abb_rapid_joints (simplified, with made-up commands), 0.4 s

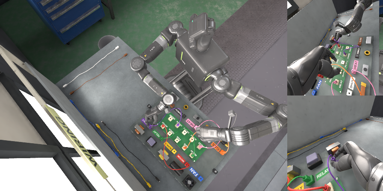R joints 83 -5 -91 97 18 -96 149, 505 184 60, 43 56 -70, 81 -59 2, 1, tips 16 35 124, 16 57 125, 7 45 63, -10 43 56, -22 42 51. L joints 81 116 -51 125 131 -71 -18, 288 374 202, -10 -14 -99, -82 57 0, 16, tips 15 -25 124, 15 -69 125, 6 -43 74, -10 -40 66, -21 -39 60. Torso joints 193. Base. Camera 629 325 1169, -17 -29 -94, -85 52 -1
T_ROB_R: MoveAbsJ [83.3,-5.0,-90.6,96.8,18.1,-95.6,149.0], v10, fine, tool0;
T_ROB_R: g_MoveTo 1.0;
T_ROB_R: Set_thumb [15.7,35.1,123.9];
T_ROB_R: Set_index [15.9,57.5,125.2];
T_ROB_R: Set_middle [6.6,44.7,63.0];
T_ROB_R: Set_ring [-9.9,43.1,55.8];
T_ROB_R: Set_little [-22.0,42.2,50.6];
T_ROB_L: MoveAbsJ [80.5,115.9,-51.2,125.1,130.6,-71.3,-18.5], v10, fine, tool0;
T_ROB_L: g_MoveTo 16.1;
T_ROB_L: Set_thumb [15.0,-25.0,124.2];
T_ROB_L: Set_index [15.2,-68.9,125.4];
T_ROB_L: Set_middle [6.2,-43.3,74.0];
T_ROB_L: Set_ring [-9.5,-39.8,66.1];
T_ROB_L: Set_little [-21.4,-38.9,59.7];
Set_torso [192.7];
Set_base [0.0,0.0,0.0];

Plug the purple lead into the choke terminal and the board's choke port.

T_ROB_R: MoveAbsJ [83.1,-0.3,-90.6,99.8,18.2,-87.1,143.7], v50, fine, tool0;
T_ROB_R: g_MoveTo 0.0;
T_ROB_R: Set_thumb [17.3,50.6,118.4];
T_ROB_R: Set_index [18.4,41.5,119.0];
T_ROB_R: Set_middle [6.5,44.7,62.8];
T_ROB_R: Set_ring [-10.0,43.3,55.7];
T_ROB_R: Set_little [-21.6,42.3,50.5];
T_ROB_L: MoveAbsJ [80.5,115.8,-51.1,125.1,130.6,-71.3,-18.4], v10, fine, tool0;
T_ROB_L: g_MoveTo 15.9;
T_ROB_L: Set_thumb [15.1,-25.0,124.2];
T_ROB_L: Set_index [15.0,-68.4,125.4];
T_ROB_L: Set_middle [6.1,-43.4,74.3];
T_ROB_L: Set_ring [-9.6,-40.7,65.7];
T_ROB_L: Set_little [-21.0,-39.0,59.0];
Set_base [0.0,-0.2,0.0];
